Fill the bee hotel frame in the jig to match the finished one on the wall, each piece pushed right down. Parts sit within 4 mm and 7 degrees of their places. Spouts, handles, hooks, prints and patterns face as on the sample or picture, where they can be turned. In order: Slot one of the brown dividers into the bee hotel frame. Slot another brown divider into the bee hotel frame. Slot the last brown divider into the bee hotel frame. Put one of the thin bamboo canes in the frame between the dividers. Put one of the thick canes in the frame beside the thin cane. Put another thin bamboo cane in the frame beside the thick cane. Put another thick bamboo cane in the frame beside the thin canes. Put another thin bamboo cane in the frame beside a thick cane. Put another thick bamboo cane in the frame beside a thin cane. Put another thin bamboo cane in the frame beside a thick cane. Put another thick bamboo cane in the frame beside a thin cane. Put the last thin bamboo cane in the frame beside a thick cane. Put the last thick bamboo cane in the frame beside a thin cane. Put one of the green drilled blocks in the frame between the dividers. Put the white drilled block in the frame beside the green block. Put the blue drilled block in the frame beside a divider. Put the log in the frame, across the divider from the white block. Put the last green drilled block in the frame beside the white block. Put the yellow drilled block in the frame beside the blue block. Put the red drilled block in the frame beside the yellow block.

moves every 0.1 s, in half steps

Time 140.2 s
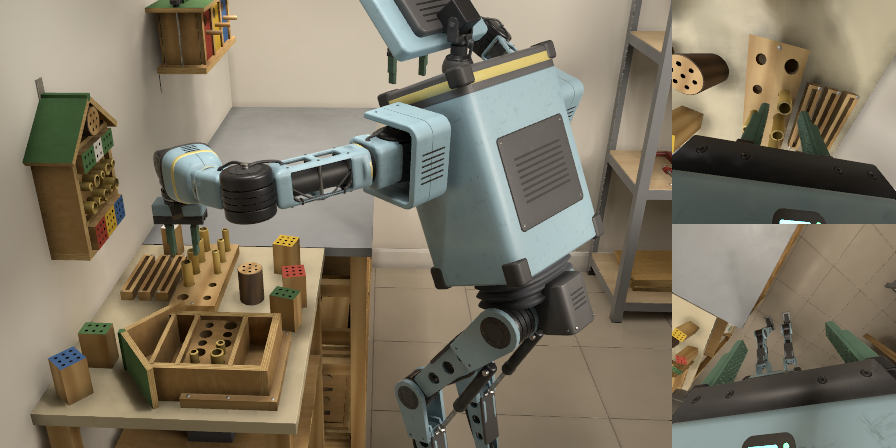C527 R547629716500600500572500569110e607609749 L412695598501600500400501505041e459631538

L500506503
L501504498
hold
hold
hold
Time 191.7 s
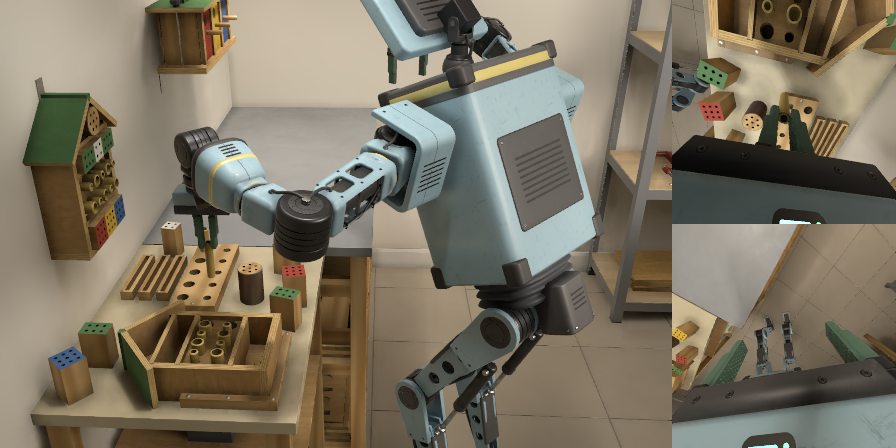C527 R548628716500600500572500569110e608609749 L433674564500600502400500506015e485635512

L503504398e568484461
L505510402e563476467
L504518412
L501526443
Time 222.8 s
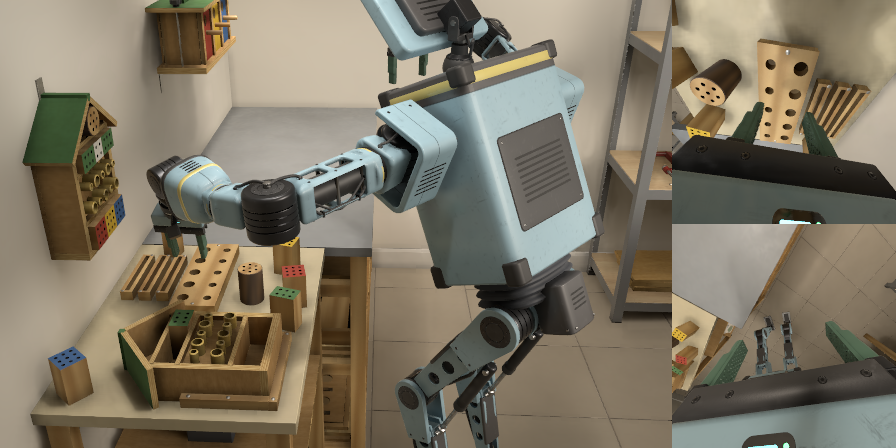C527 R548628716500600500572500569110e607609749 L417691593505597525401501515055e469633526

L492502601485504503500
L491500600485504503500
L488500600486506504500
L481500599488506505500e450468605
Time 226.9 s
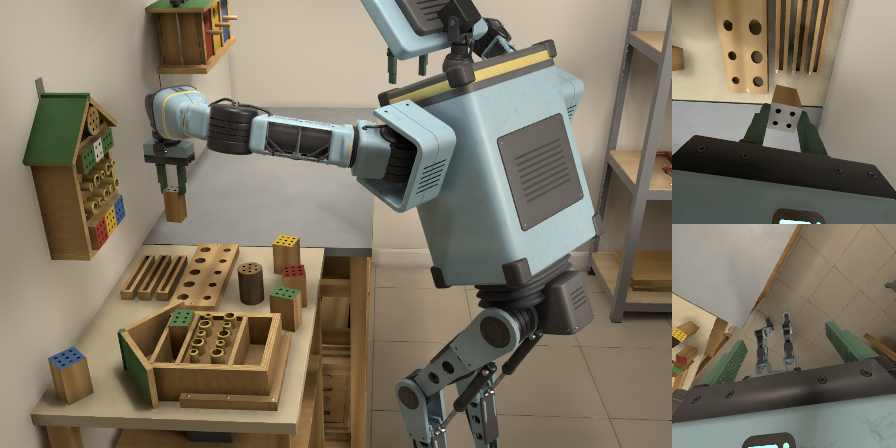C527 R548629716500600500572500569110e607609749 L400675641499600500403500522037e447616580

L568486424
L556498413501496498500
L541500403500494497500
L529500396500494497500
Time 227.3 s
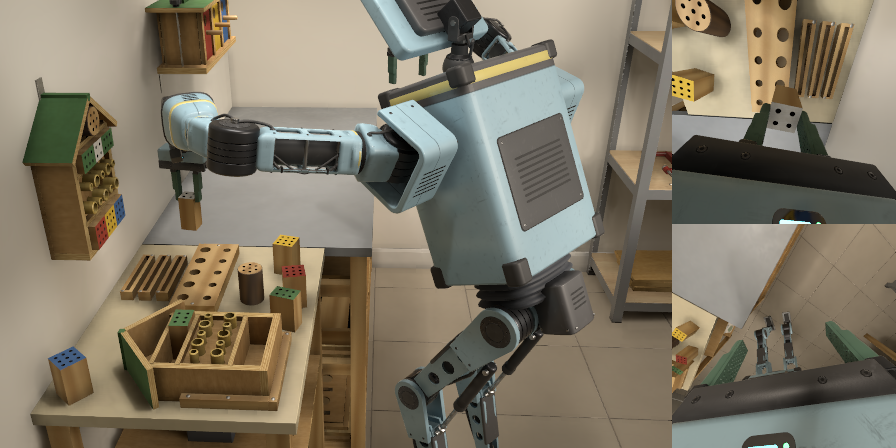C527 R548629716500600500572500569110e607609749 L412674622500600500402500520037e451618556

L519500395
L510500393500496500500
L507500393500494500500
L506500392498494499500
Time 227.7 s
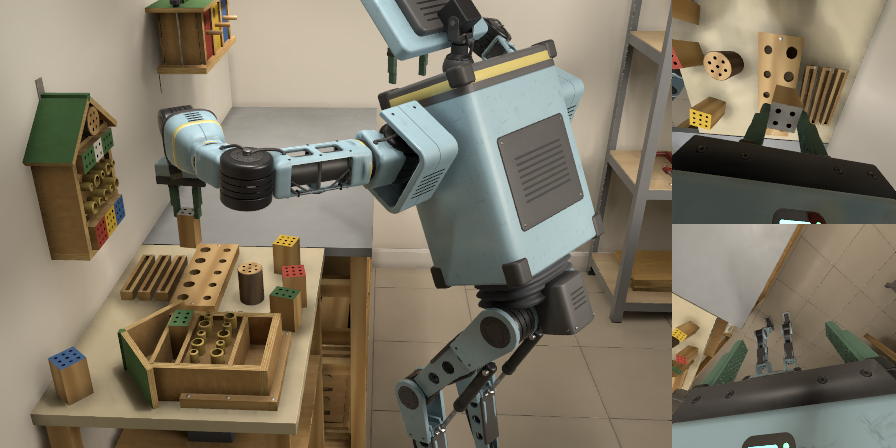C527 R548629716500600500572500569110e607609749 L415673603500600501401499517037e460626537

L505500396498496499500
L506500395500496500500
L504500393500494500500
L506500395
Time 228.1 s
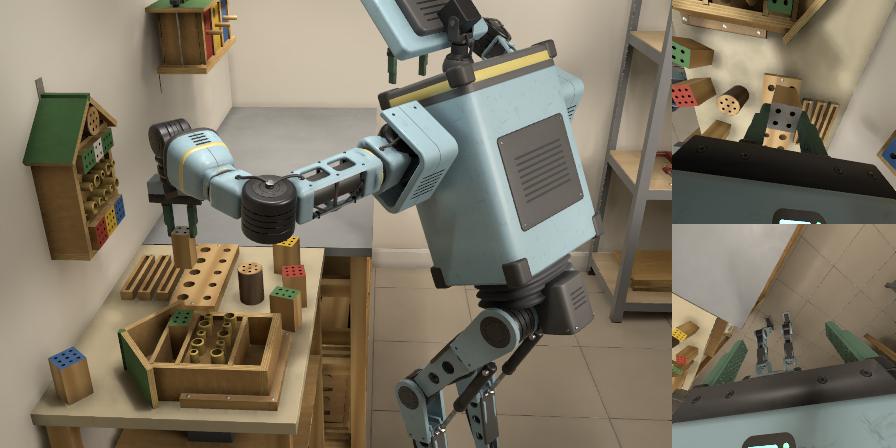C527 R548629716500600500572500569110e607609749 L417674577500600501401500513037e471634523

L506498395498496499500
L507498393498494499500
L506500395500494500500e549500461
L506502395500496500500e548482462
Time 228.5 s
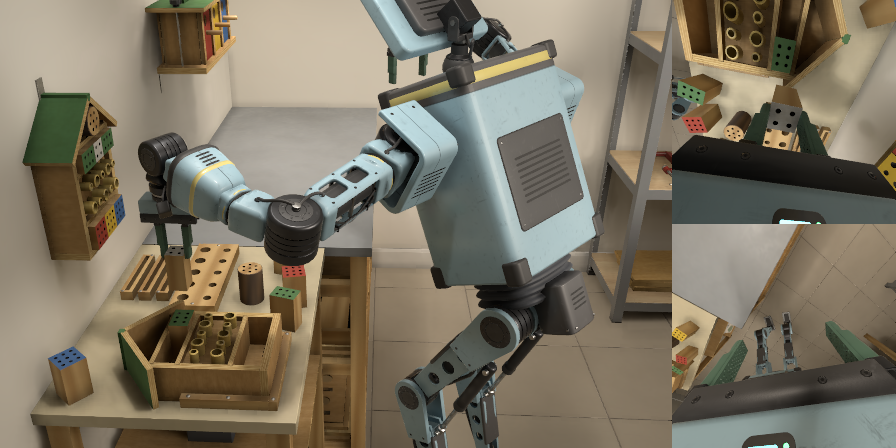C527 R547629716500600500572500569110e607609749 L419674554500600501400500509037e482638515

Re501500498 L505502396500496500500e547474467
L505508402500496500500e542476473
L504516412500496500500e537490479
L504522440
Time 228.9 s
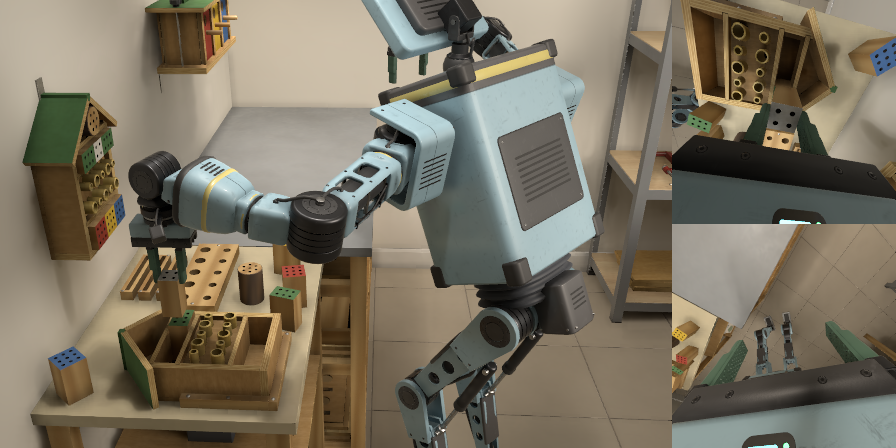C527 R548628716500600500572500569110e608608749 L420675535500600502400500507037e492634508

L502526470498498499500
L499516489
L500506497
hold
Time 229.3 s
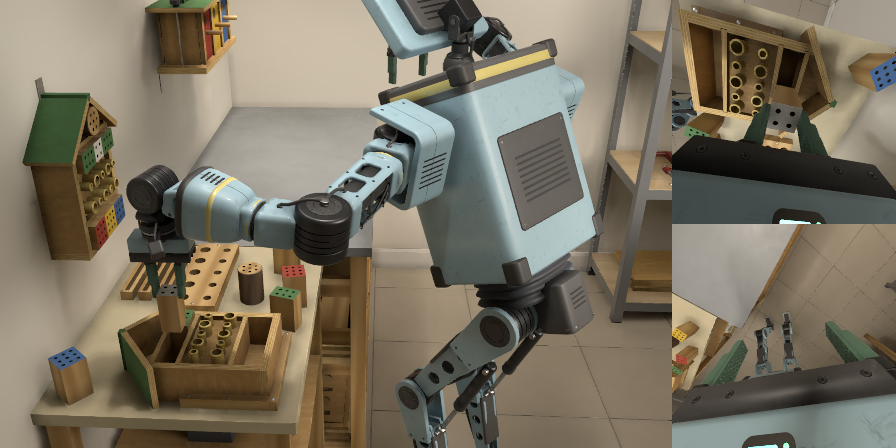C527 R548629716500600500572500569110e608608749 L420679528501600501400501506037e493634508

L502500501
hold
hold
hold
L500508500
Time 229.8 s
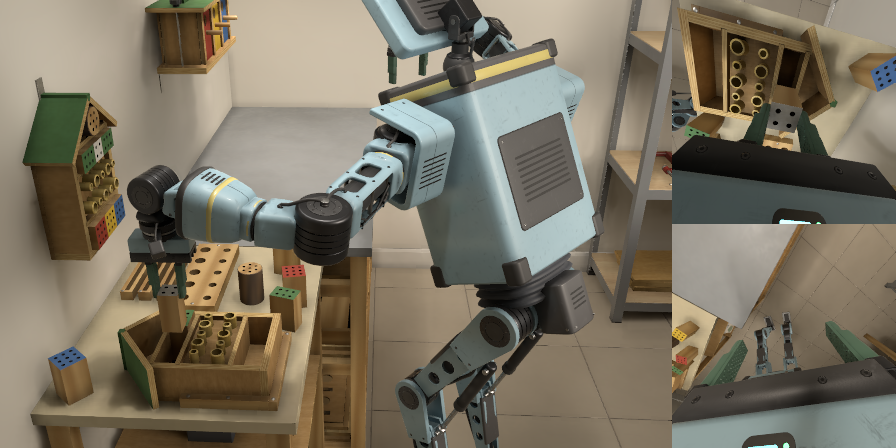C527 R548629716500600500572500569110e608608749 L420679528501600501400501505037e493634508

L498516499497500500500
L498522499
L500524500
L500524500
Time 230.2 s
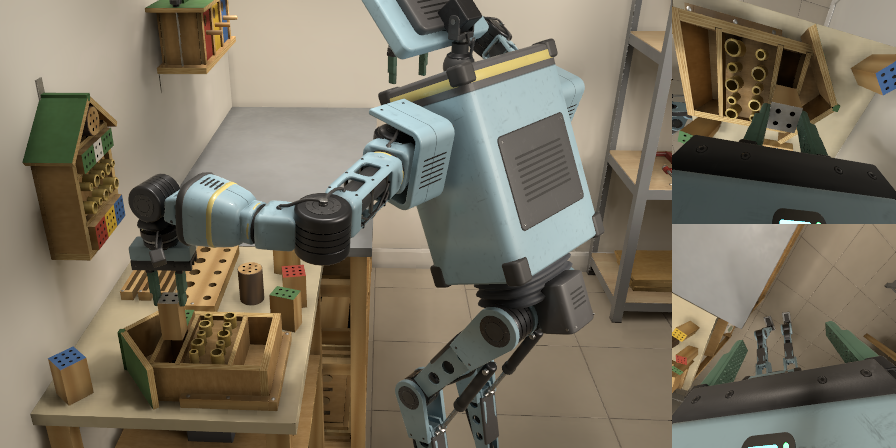C527 R548629716500600500572500569110e608608749 L420684528501600500400501505037e494634508

L500520500
L500510500
hold
hold
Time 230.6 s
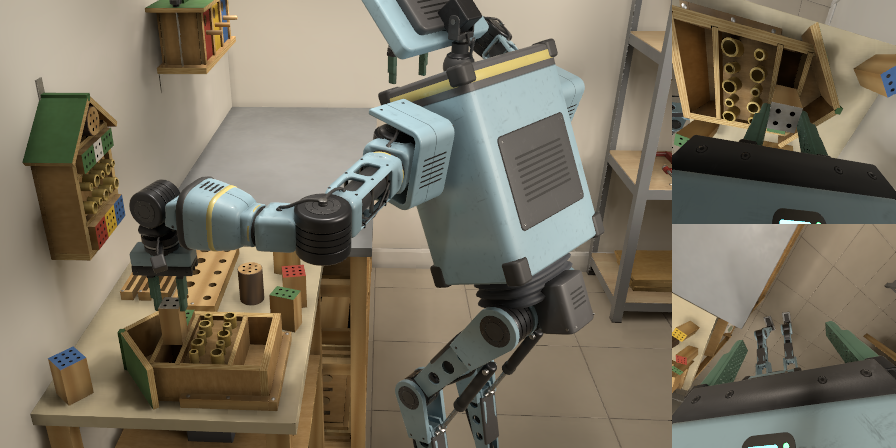C527 R548629716500600500572500569110e608608749 L420686528501600500400501505037e494634508

L500510500e503508500
L500522500e503510500
L500538500e500508500
L500552500e496504502
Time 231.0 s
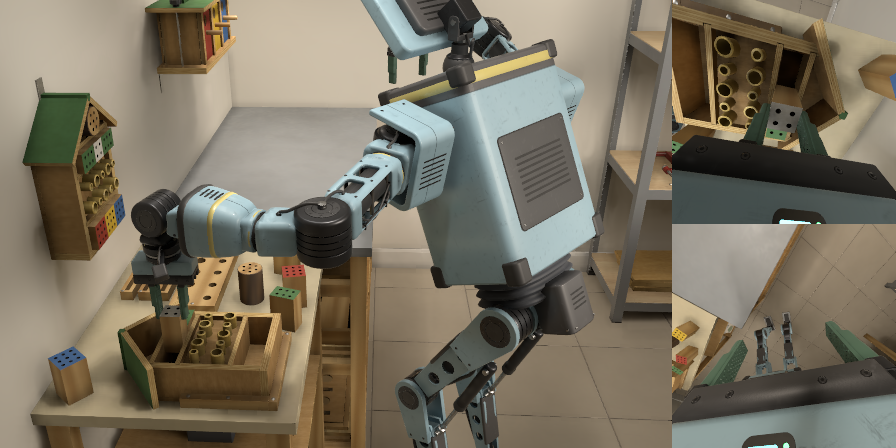C527 R548628716500600500572500569110e608608749 L420691528501600500400501505037e494636508

L500558500e496506502
L500552500
L500534500
L502522501
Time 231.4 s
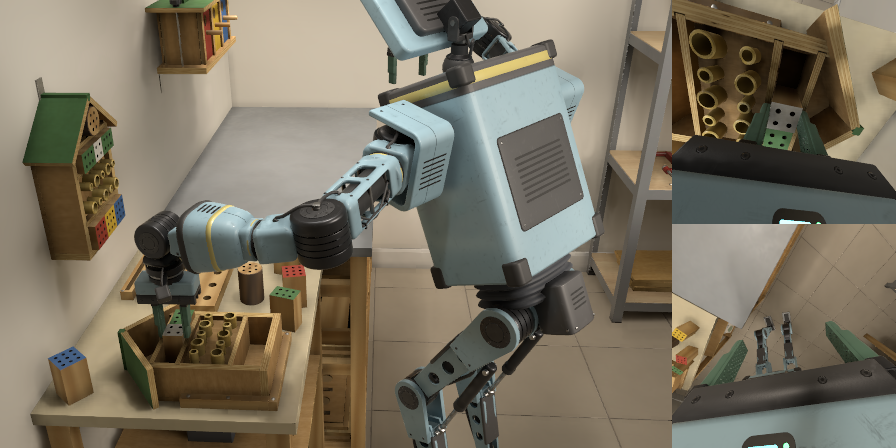C527 R548628716500600500572500569110e608609749 L420702528501600500400501505037e493637508

L500510500
hold
hold
L500500500
L500500500500500500510
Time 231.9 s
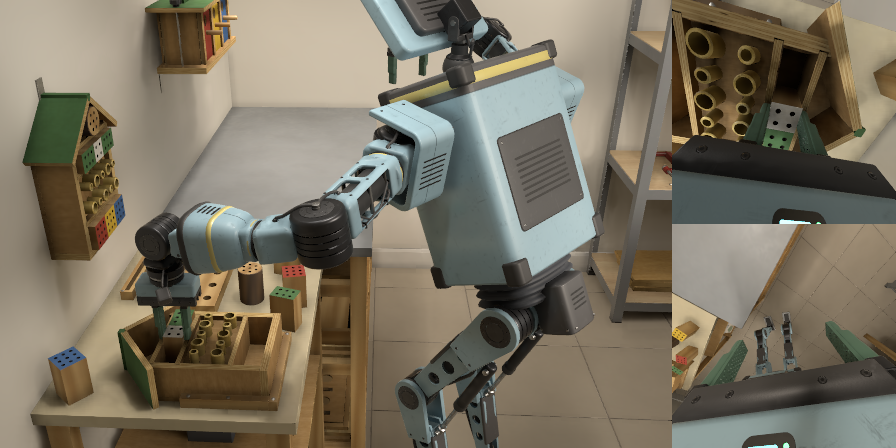C527 R548629716500600500572500569110e608609749 L420703529501600500400501505039e493637508

L500500500500500500507
hold
hold
L500498500
L500486500
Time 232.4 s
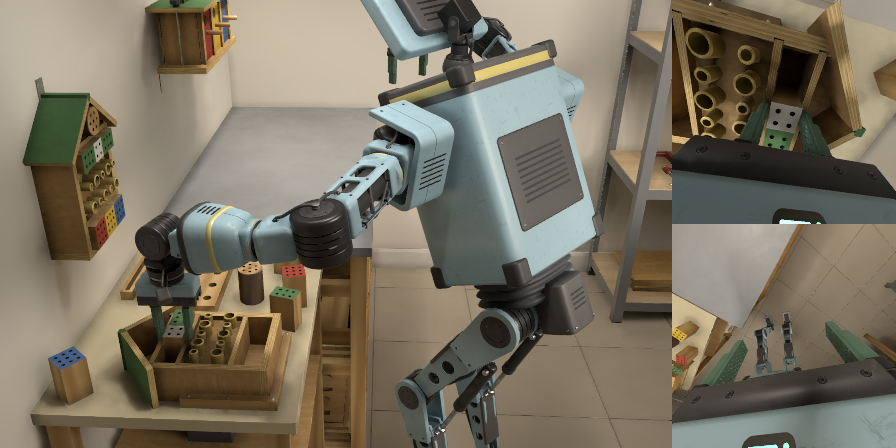C527 R548629716500600500572500569110e608609749 L420703529501600500400501505044e493637508

L497470500500502500500
L483454496494508500500
L465448489492516501522e473494513
L449462483489524501500e461494522
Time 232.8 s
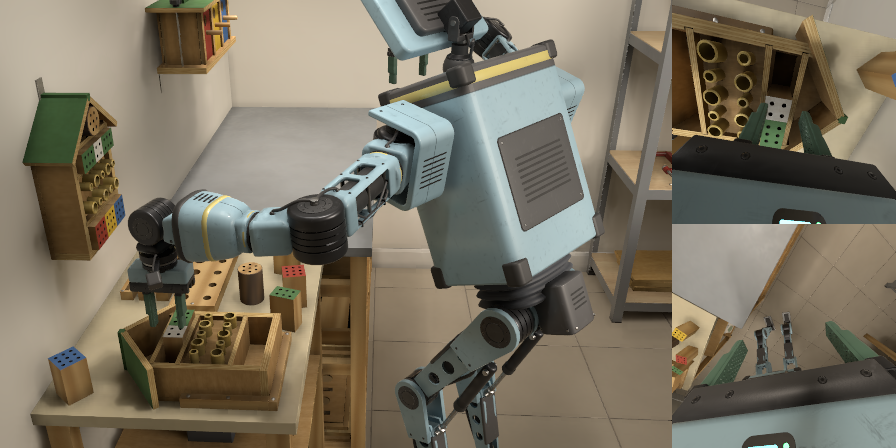C527 R548628716500600500572500569110e608608749 L416694527500600497401500511044e491635509

L436482479485530503500e453490528
L430494477483534504500e449486532
L431498476485534505500e453490531
L431498476484534507500e456494530
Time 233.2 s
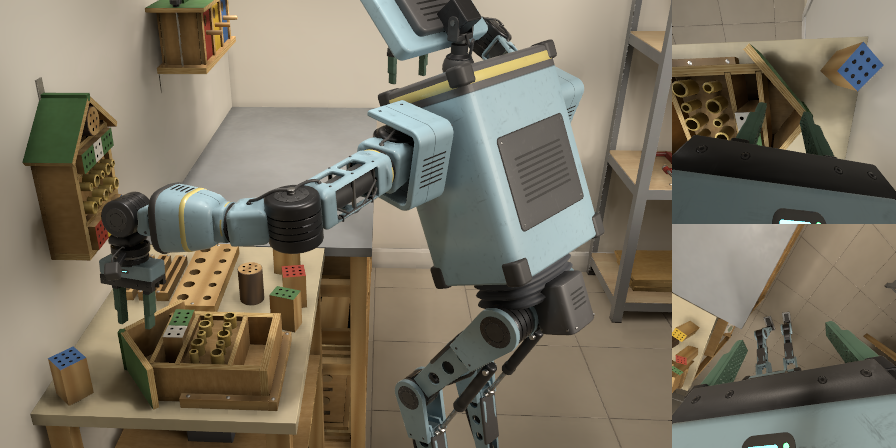C527 R547629716500600500572500569110e608609749 L404692523497599488405501531048e480633516

L427496477485534508500e459496533
L427498477485534508500
L427500477485534508500
L430504477487532510500
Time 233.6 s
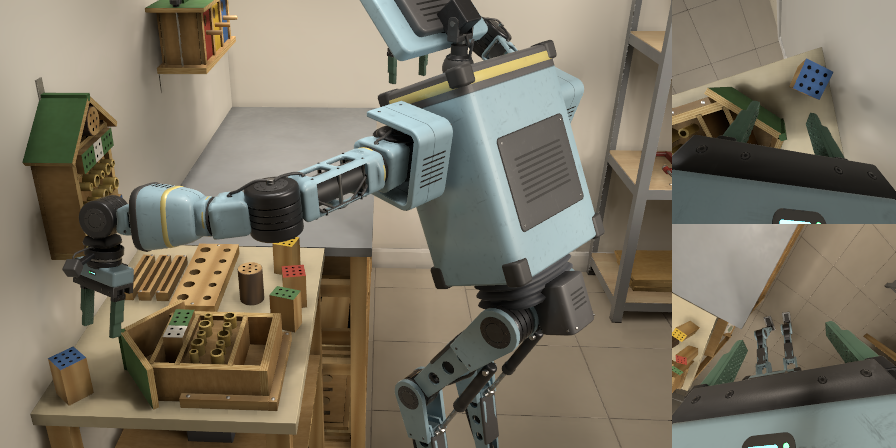C527 R548629716500600500572500569110e607609749 L387691517486596478418501557066e471632523

L434512478488530511500
L453520481492520509500
L472522487496510505500
L488516492
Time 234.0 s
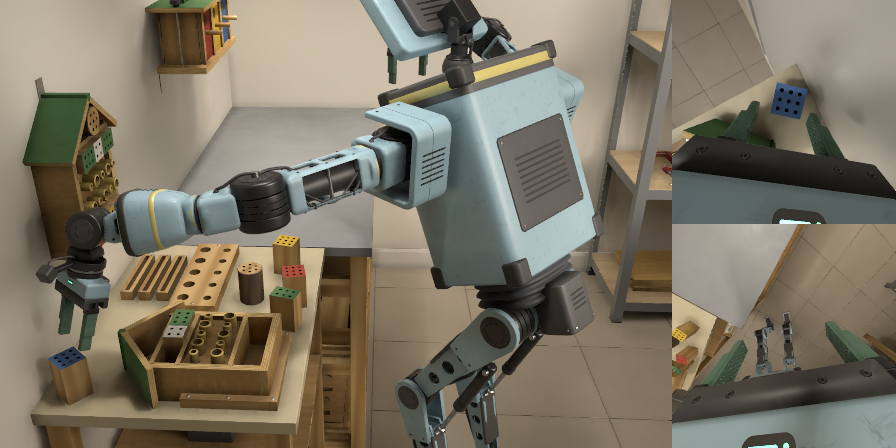C527 R547629716500600500572500569110e607609749 L376695513477594475427500569066e465632530

L496508499
hold
hold
hold
L496512499
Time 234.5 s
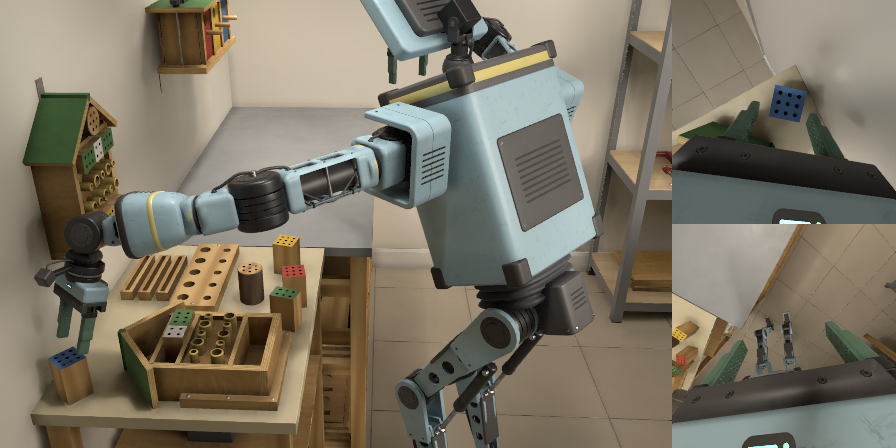C527 R548629716500600500572500569110e607609749 L376696513476594475428500569066e465632530

L490522497
L487530497
L487530497
L491526495
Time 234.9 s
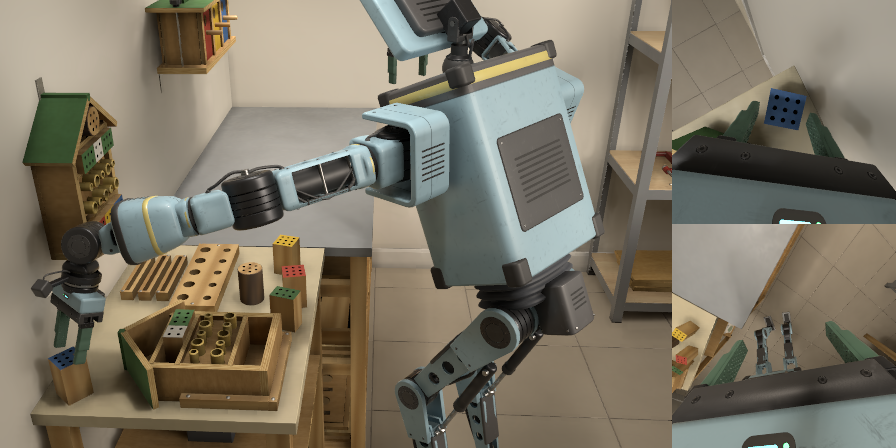C527 R547629716500600500572500569110e607609749 L373701512477594475428500569066e461633535

L494520495
hold
hold
hold
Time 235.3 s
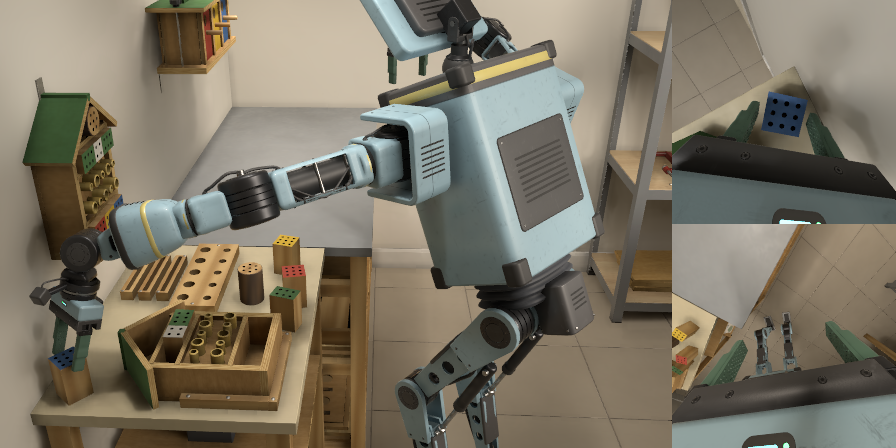C527 R548629716500600500572500569110e607609749 L373704511476594475427500569066e459635538

L500500500500500500460
L500500500500500500460
L500500500500500500460
L500500500500500500460
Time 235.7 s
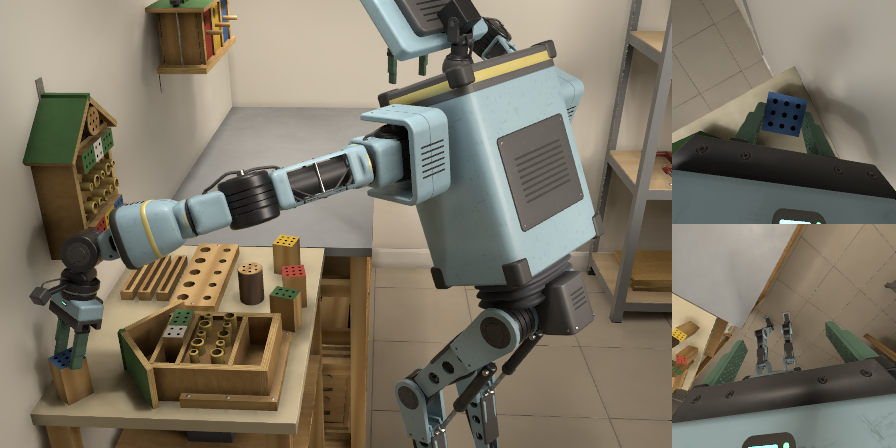C527 R548629716500600500572500569110e607609749 L373704511476594475428500569050e459635538

L500500500500500500490
L500500500500500500490
L500492500500500500490
L500478500
L500454500
L500424500
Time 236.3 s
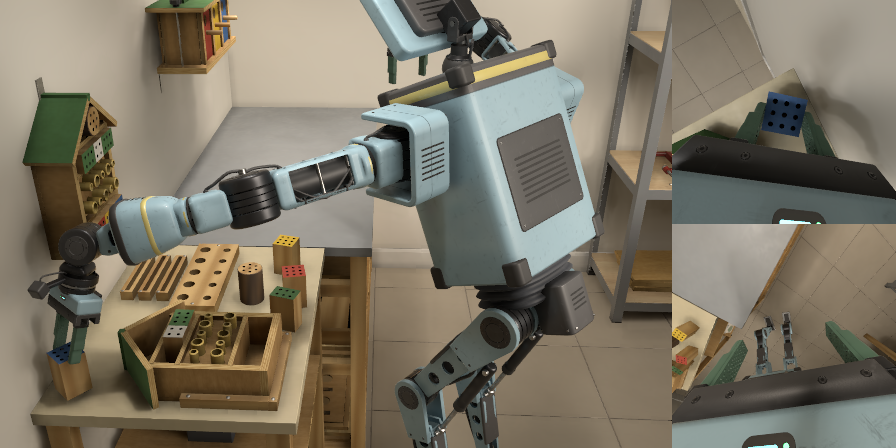C527 R547629716500600500572500569110e607609749 L373699511477594475428500569050e460633536

L512406505500496500500
L531402510500492500500
L552416516500488500500
L571440521502482501500e556512437
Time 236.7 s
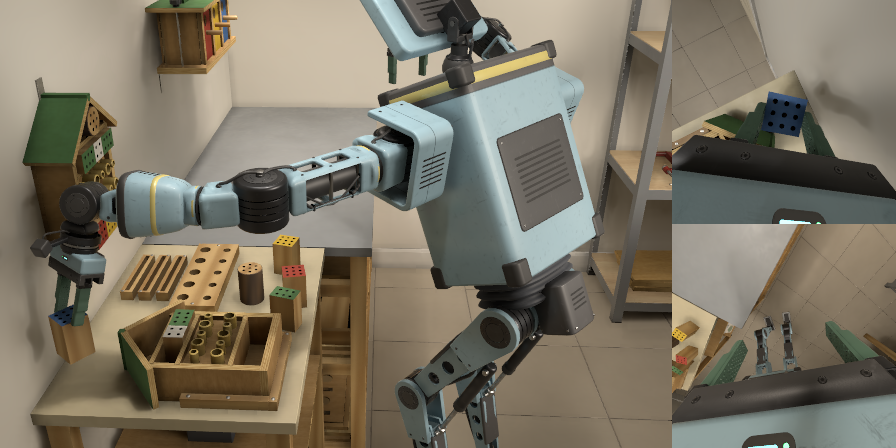C527 R547629716500600500572500569110e607609749 L377681513477594474425500566050e468631527

Re496504502 L586458526500480500500e561522441
L599474529500478500500
L605484534501474498500
L609496533501474498500e561522460
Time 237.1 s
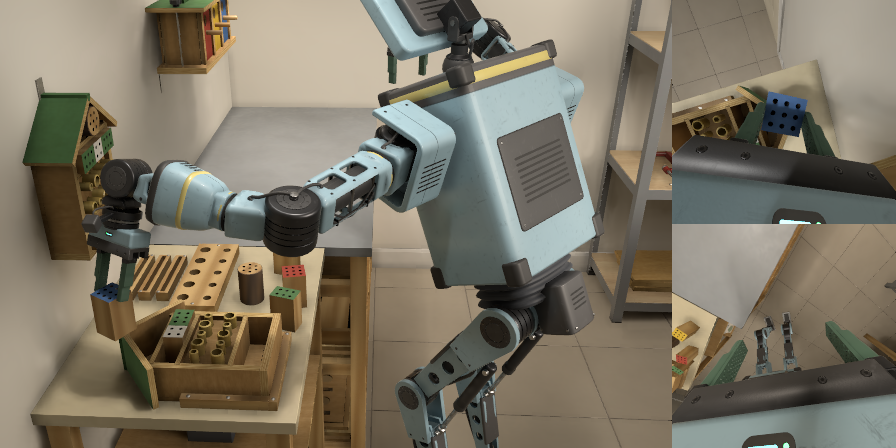C527 R547628716500600500572500569110e607609749 L396673518481594471416499554050e482635515

L609500535501474498500e559512461
L611502537501474498500e561486465
L611502537503474497500e560468467
L611504537503476497500e559458471
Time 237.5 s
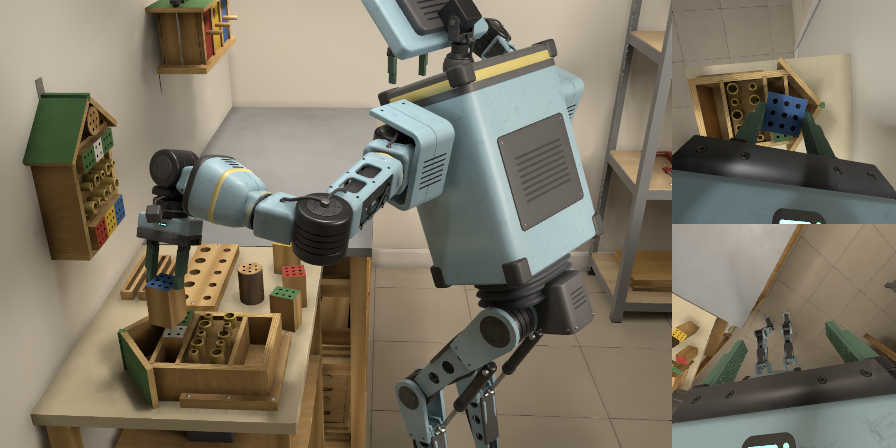C527 R547629716500600500572500569110e607609749 L422673527487594468406499535050e495634507

L611502537501476498500e558448476
L611502537501474498500e557440480
L609506535501474498500e554434486
L605512534503476497500e551430493
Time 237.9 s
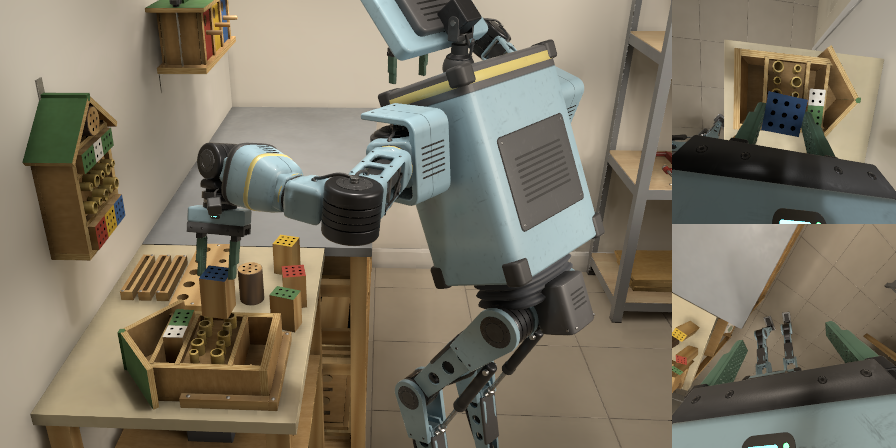C527 R548629716500600500572500569110e607609749 L445673534493594467401499517050e507622503

L592518531503478497500e539446497
L563526522501486498500
L532526512501492498500
L513518503
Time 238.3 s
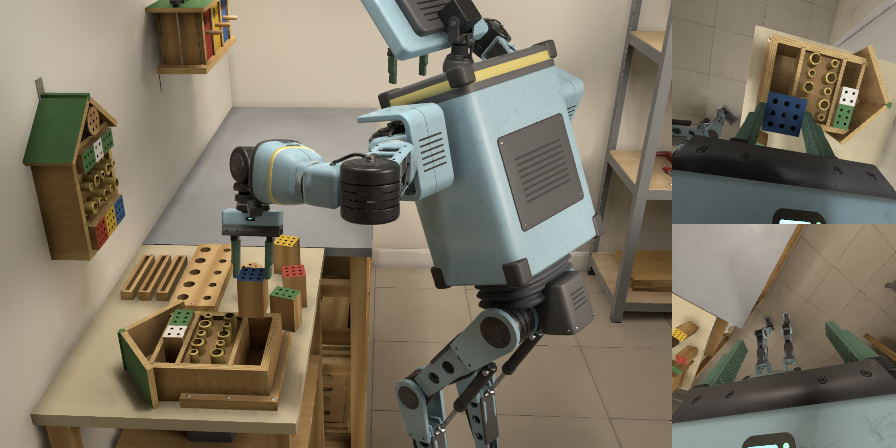C527 R548628716500600500572500569110e607609749 L459677539497594467400499506050e513615502

L504508501
hold
hold
hold
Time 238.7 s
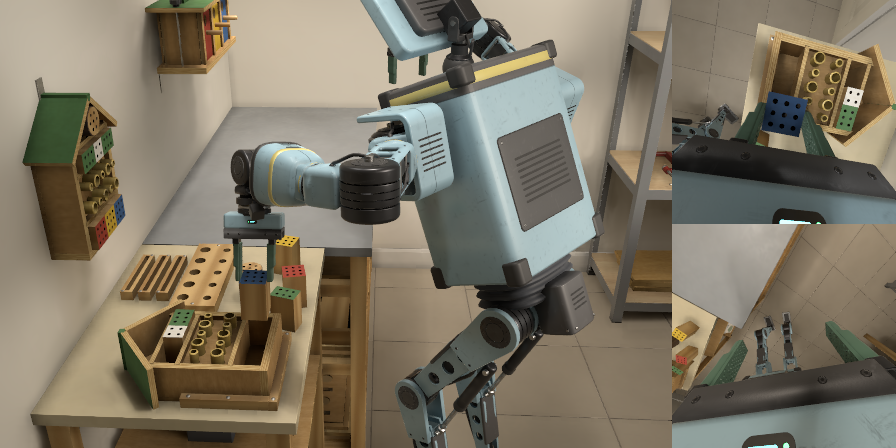C527 R548629716500600500572500569110e607609749 L459678539498594467400500505050e513615502

L501510498
L501520498500500497500
L503526497498500496500
L503528497
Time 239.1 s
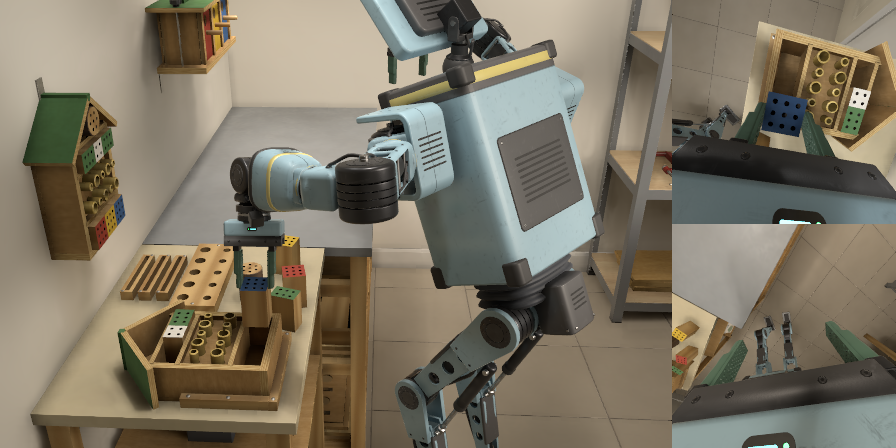C527 R548629716500600500572500569110e607609749 L460683539500594466400502505050e512615503

L501524498498500499500
L500518500
L500510500
hold
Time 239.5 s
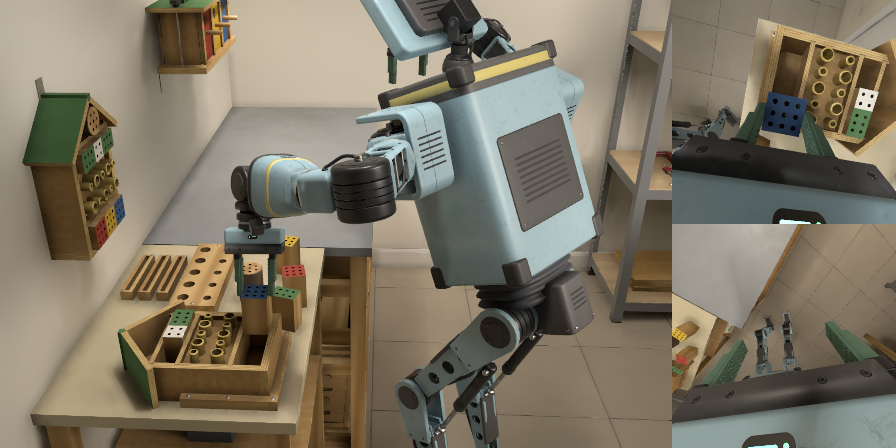C527 R547629716500600500572500569110e607609749 L460686539500594466400502505050e510615503

hold
L500508500
L500522500e492510501
L500540500e489512501
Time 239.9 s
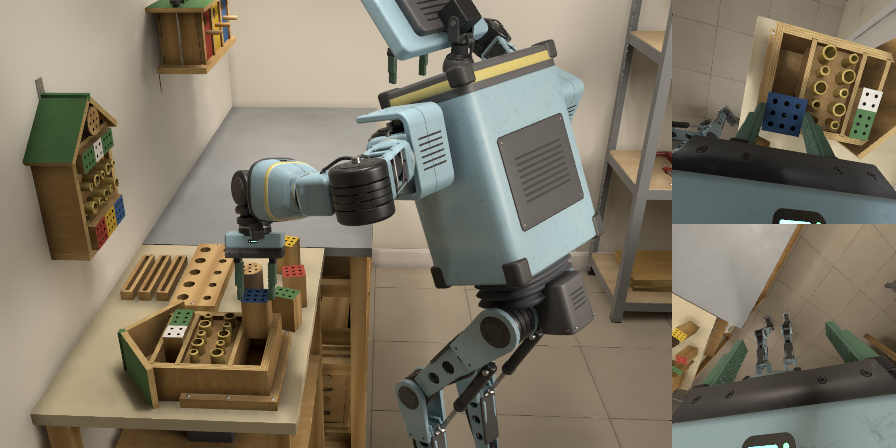C527 R548628716500600500572500569110e607609749 L460690539500594466400502505050e510616503

L502552501e480510504
L503556500e480508504
L501550498e480508504
L501538498
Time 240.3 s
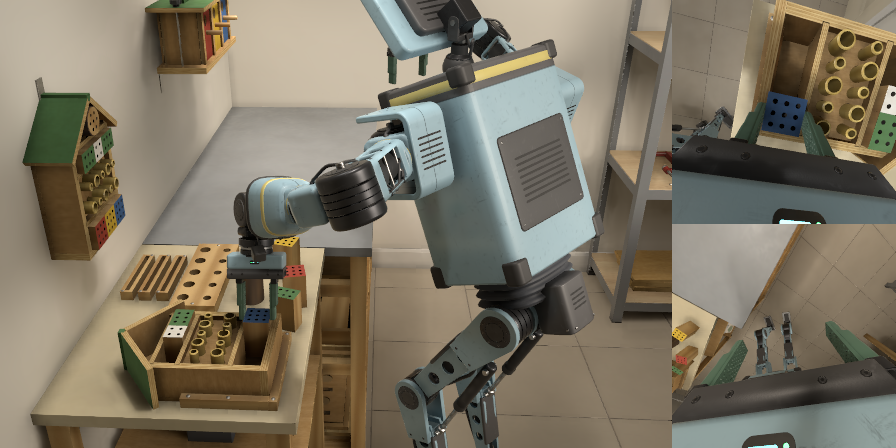C527 R547629716500600500572500569110e607609749 L460700539500594466400502505050e506618504

L502522501
hold
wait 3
L500504500
L500502500501500498510
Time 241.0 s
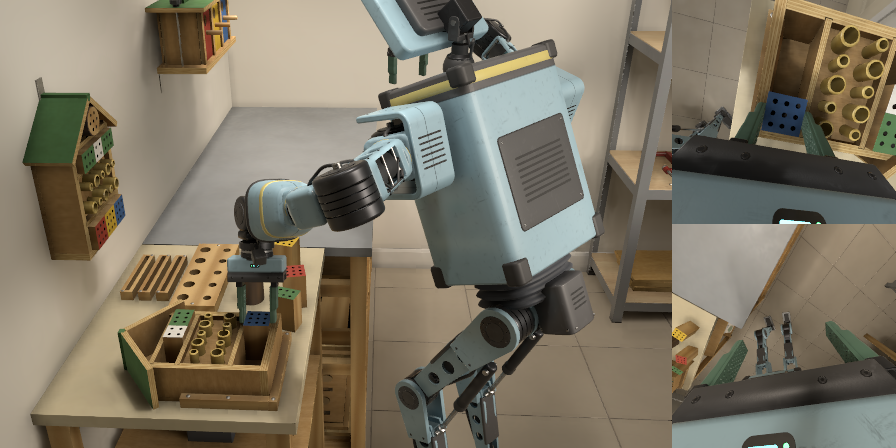C527 R548629716500600500572500569110e607609749 L460702539500594466400502505050e504618504

L500502500501500498506
L500500500
hold
L500496500
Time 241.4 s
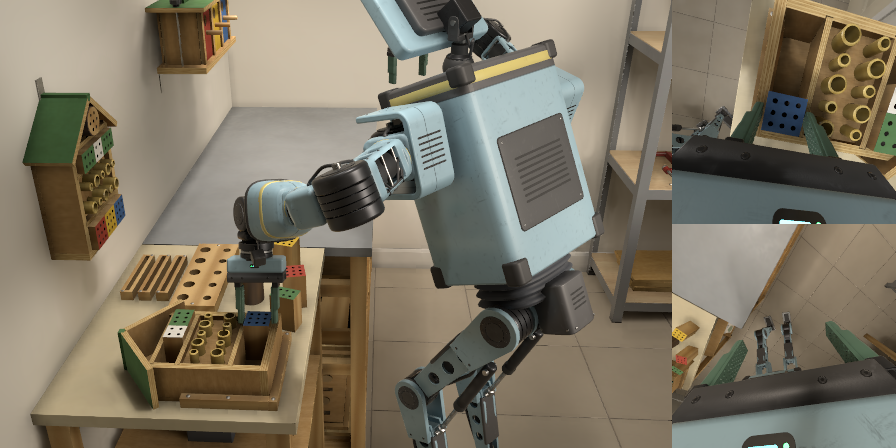C527 R548629716500600500572500569110e607609749 L460702539500594466400502505056e504618504

L500486500
L500472503
L497458521504492501500
L494452544507484501517e489512501
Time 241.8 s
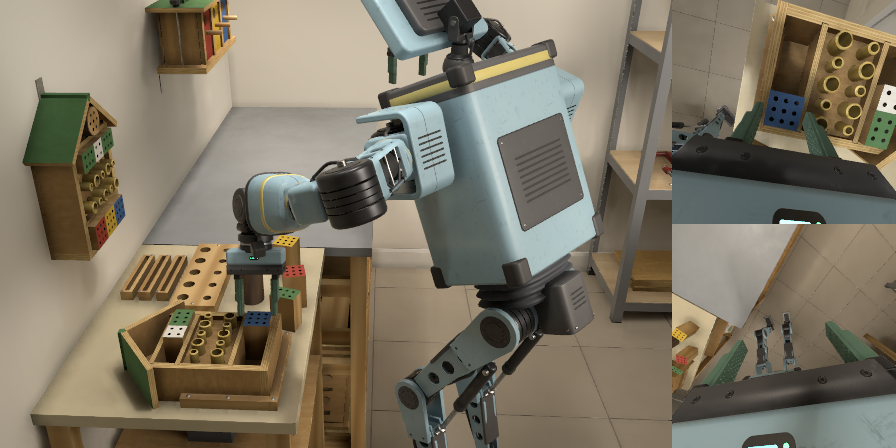C527 R548628716500600500572500569110e607609749 L459697540501594467400502503056e506617504

L490466567513476500500e467524508
L489486580514470502500e450526515
L487498586516468503500
L486500588517468504500
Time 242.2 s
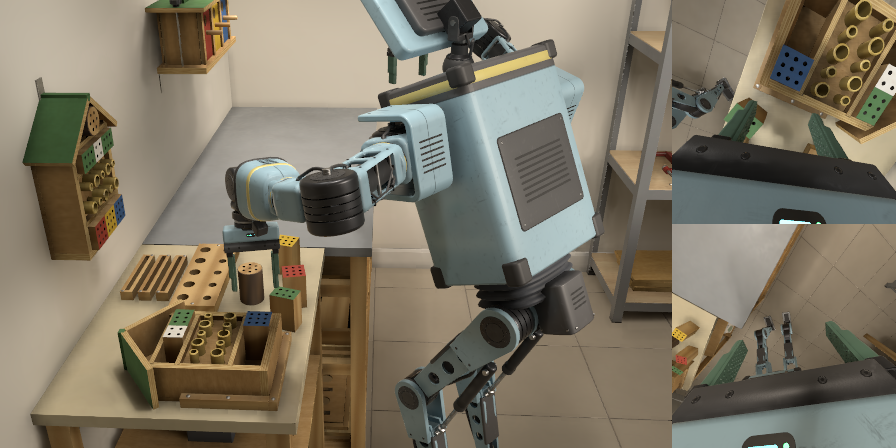C527 R547629716500600500572500569110e607609749 L457692557505597478402501482073e496622507

L487500586517468504500
L487500586516468506500
L486502588515468507500
L485504585515468507500
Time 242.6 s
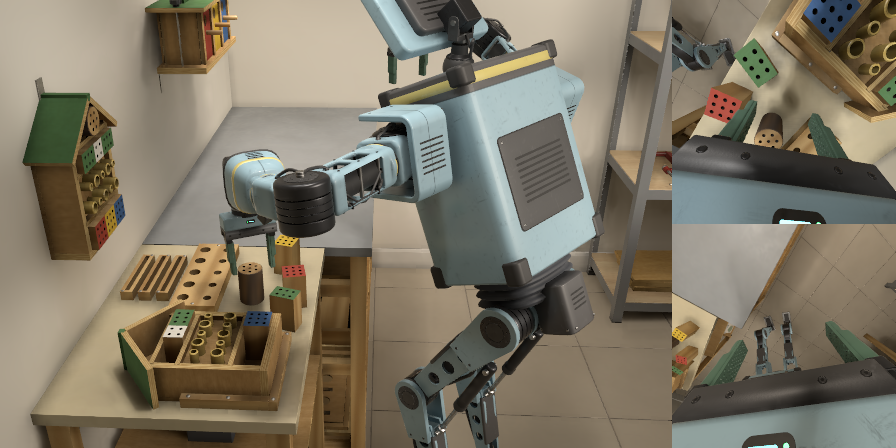C527 R548628716500600500572500569110e607609749 L454692575505599490409500459073e485625513

L486508580515468507500e457520529
L487514573512472508500
L488520551508482506500
L495524525505490504500
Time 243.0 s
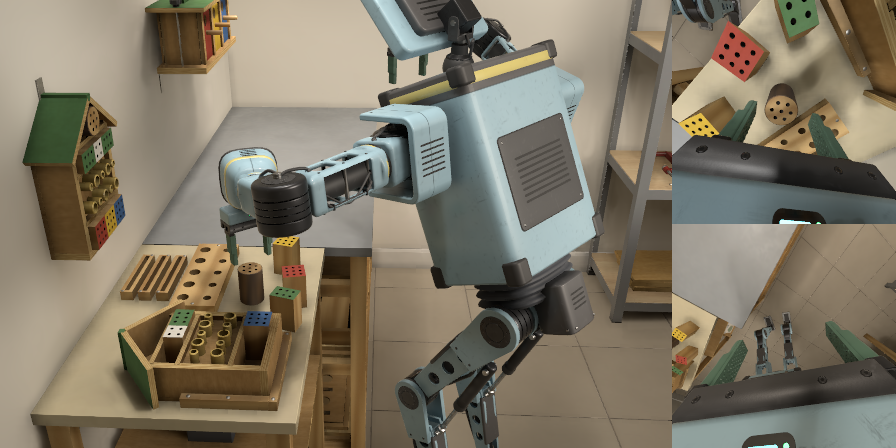C527 R548629716500600500572500569110e607609749 L451695590501600499418500442073e476628519

L498516509
L500508503
hold
hold
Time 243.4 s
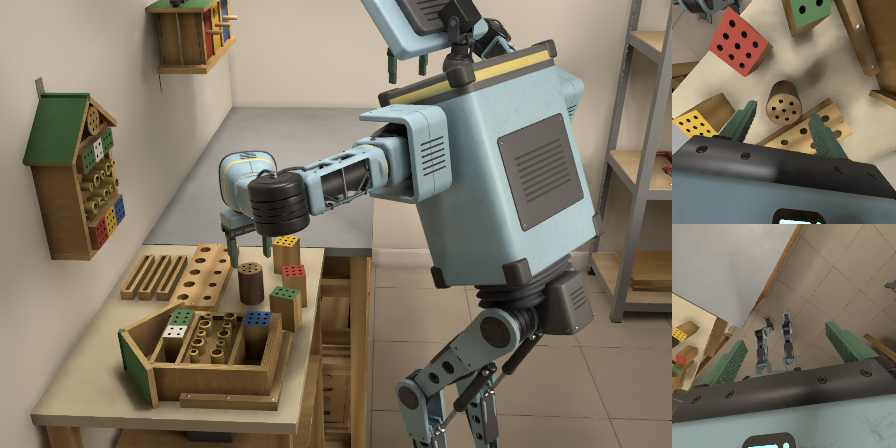C527 R548629716500600500572500569110e607609749 L450697592500600500419500441073e475628520

hold
L501508498
L500518497
L500528497
L501532498
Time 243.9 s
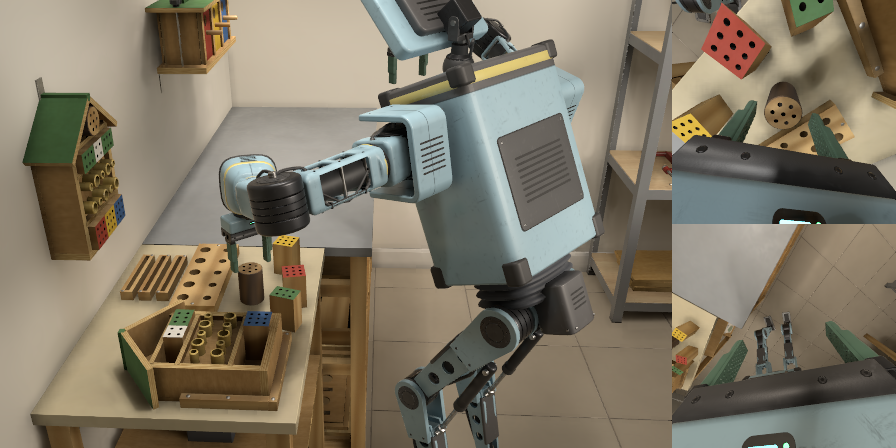C527 R548629716500600500572500569110e607609749 L450700591500600500419500441073e474628520

L501528498
L500518500
L500510500
hold
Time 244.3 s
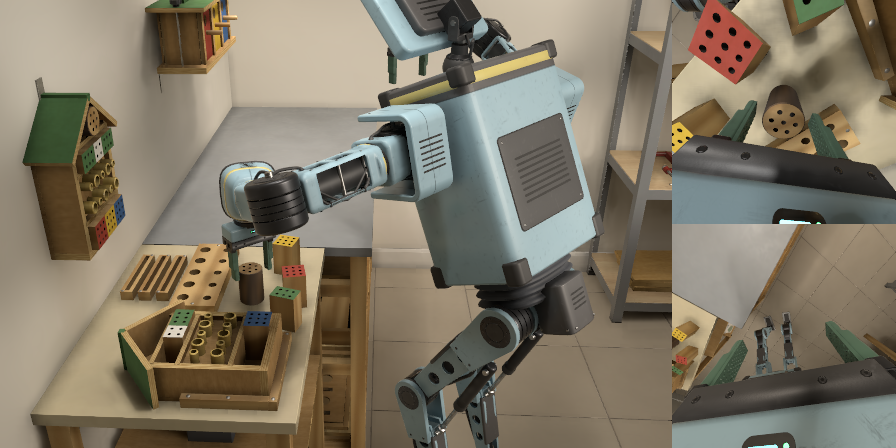C527 R548629716500600500572500569110e607609749 L451705591500600500419500441073e474629521

hold
L500500500500500500460
L500500500500500500460
L500500500500500500460
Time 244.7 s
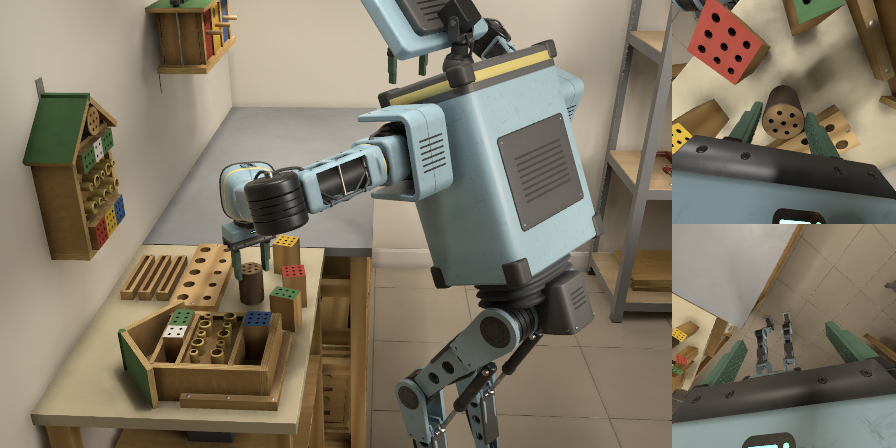C527 R548629716500600500572500569110e607609749 L451705591500600500419500441055e474629521

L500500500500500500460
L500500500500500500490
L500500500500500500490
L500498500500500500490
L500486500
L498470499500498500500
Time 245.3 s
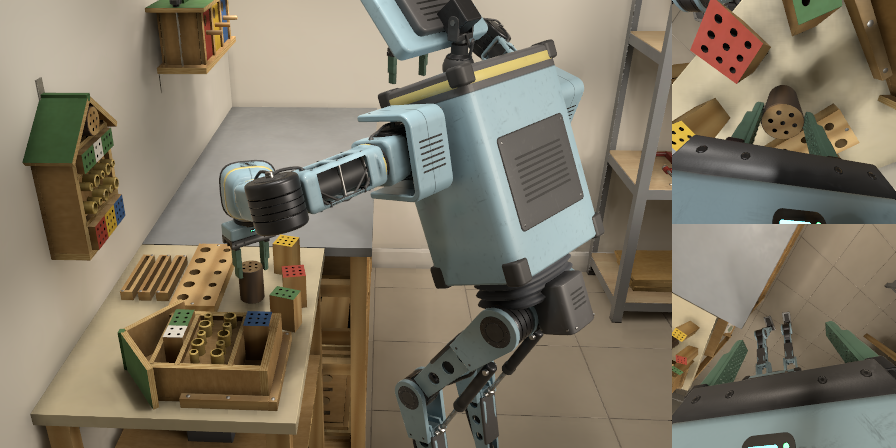C527 R547629716500600500572500569110e607609749 L451703591500600500419500441055e474629521

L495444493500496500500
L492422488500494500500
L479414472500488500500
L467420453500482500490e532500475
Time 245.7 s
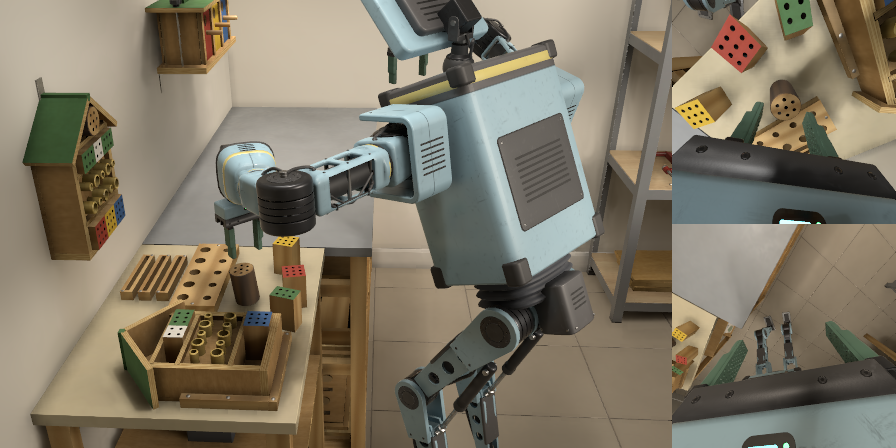C527 R548629716500600500572500569110e607609749 L448689588500600500423500437056e478627517

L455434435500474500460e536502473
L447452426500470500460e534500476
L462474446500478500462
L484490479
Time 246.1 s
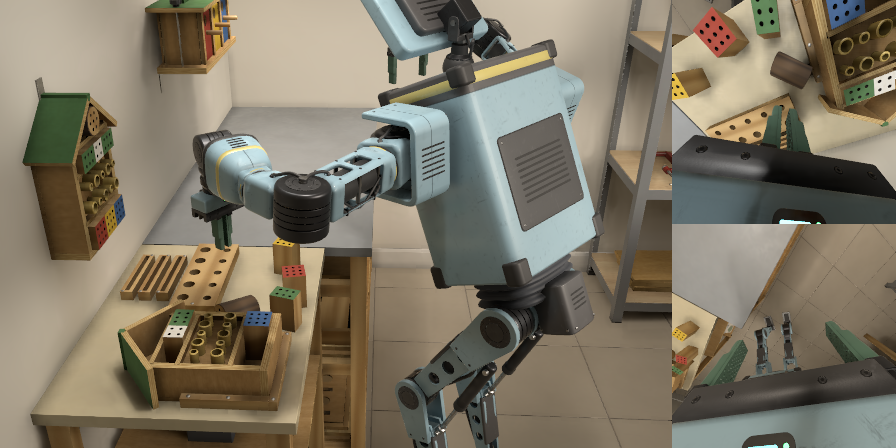C527 R548628716500600500572500569110e607609749 L439678574500600501436501423002e485627512

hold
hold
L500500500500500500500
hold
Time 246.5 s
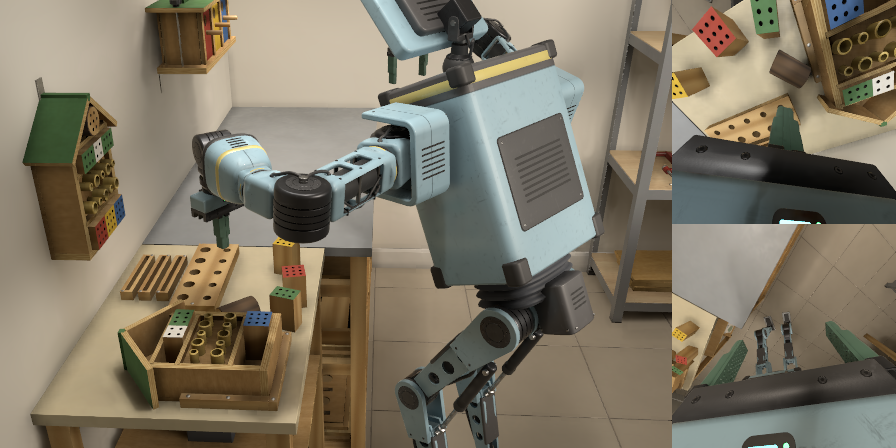C527 R548629716500600500572500569110e607609749 L439678574500600501436501423000e485627512

hold
hold
L501502498498496499540
L501504496498490499540
